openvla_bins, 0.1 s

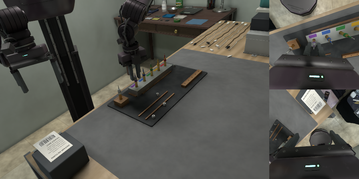R -303 -18 695, 24 88 42, -96 27 -1, 110. L 3 -58 927, 13 83 54, 88 -35 32, 21. Base. Camera 539, -13 -83 -54

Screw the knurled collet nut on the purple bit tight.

128 128 128 128 128 128 255 128 128 128 126 118 122 29 128 128 128
